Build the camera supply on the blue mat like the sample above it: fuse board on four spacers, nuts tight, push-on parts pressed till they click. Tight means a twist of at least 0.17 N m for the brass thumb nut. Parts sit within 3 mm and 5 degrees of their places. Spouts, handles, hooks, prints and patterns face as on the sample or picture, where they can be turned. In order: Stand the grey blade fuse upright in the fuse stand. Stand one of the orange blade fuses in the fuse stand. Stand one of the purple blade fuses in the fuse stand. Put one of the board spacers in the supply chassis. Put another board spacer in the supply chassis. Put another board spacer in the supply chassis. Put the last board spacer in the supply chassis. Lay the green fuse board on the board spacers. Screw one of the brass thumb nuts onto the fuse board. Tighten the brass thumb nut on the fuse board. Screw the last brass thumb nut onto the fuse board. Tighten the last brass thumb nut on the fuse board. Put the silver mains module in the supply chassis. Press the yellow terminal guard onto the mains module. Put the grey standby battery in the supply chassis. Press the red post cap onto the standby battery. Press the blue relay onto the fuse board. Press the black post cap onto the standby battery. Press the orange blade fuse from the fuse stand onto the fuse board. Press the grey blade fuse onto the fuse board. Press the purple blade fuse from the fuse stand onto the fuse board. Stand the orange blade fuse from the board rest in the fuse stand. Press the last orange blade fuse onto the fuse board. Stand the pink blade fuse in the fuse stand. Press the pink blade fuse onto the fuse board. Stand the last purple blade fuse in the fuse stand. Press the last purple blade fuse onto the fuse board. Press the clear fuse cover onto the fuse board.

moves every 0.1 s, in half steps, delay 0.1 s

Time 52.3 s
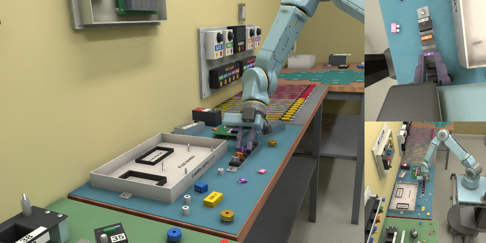C516 R538584461473578444412503547017e597477496

hold
R500500500500500500510
hold
hold
hold
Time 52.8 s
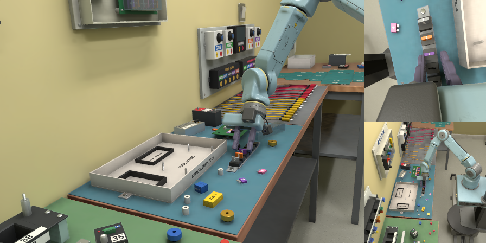C516 R538584461473578444412503547028e597477496

hold
hold
R504500498
R506496498
R504484498
R498476496502500499500
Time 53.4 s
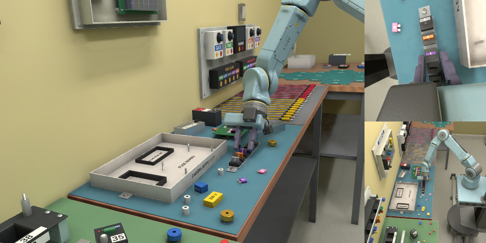C516 R538584461473578444412503547028e597476496

R489476485511500495500
R479482470521500489494
R469492459529498486500
R465498454532498484500e422456392
R463502455532500484500e428466391
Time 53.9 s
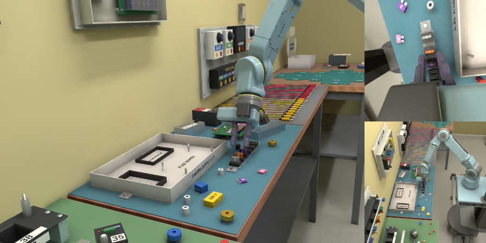C516 R533579454480589458412502547022e589466481

R464504456532500484500e434476389
R466504456531500485500e438484385
R468504455531500487500e442490383
R469504459531498487500e449496385
R471508462527498486500
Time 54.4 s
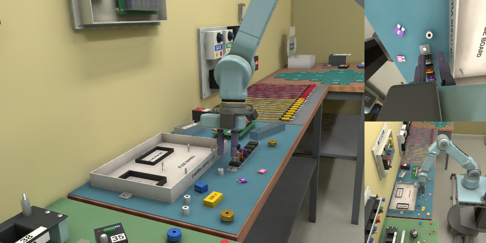C516 R524580442493599486412500547022e571460451

R477510471521500489500
R487512484515500494500
R494510492507500497500
hold
hold
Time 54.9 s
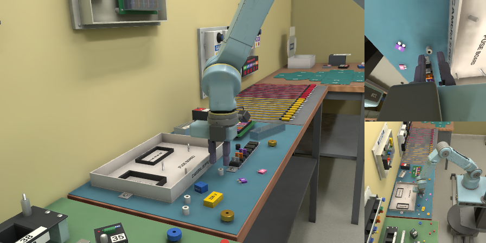C516 R519582436500600500412500547022e563462432

hold
R500520500
R500538500
R498532501
R496514502
